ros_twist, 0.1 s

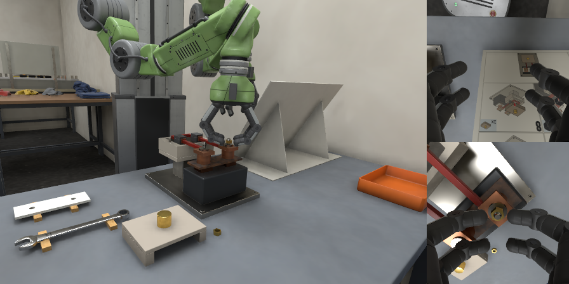R 473 29 124, 0 0 -100, 50 87 0, 19, tips 19 -18 130, 18 18 131, -18 17 130, -18 -17 130. L 250 190 168, 0 -1 -100, -20 98 -1, 72, tips 18 44 146, 18 -44 147, -18 -44 147, -18 44 147. Base. Camera 948 -262 271, -86 45 -25, 46 89 5

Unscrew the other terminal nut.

right_twist: {linear: {x: -0.030, y: -0.027, z: 0.000}, angular: {x: 0.01, y: 0.01, z: -2.08}}
right_gripper: {position: 0.019}
right_thumb: {thumb_x: 0.000, thumb_y: 0.000, thumb_z: 0.000}
right_index: {index_x: 0.000, index_y: 0.000, index_z: 0.000}
right_middle: {middle_x: 0.000, middle_y: 0.000, middle_z: 0.000}
right_ring: {ring_x: 0.000, ring_y: 0.000, ring_z: 0.000}
left_twist: {linear: {x: 0.000, y: 0.000, z: 0.000}, angular: {x: 0.00, y: 0.00, z: 0.00}}
left_gripper: {position: 0.073}
left_thumb: {thumb_x: 0.000, thumb_y: 0.000, thumb_z: 0.000}
left_index: {index_x: 0.000, index_y: 0.000, index_z: 0.000}
left_middle: {middle_x: 0.000, middle_y: 0.000, middle_z: 0.000}
left_ring: {ring_x: 0.000, ring_y: 0.000, ring_z: 0.000}
cmd_vel: {linear: {x: 0.000, y: 0.000}, angular: {z: 0.00}}
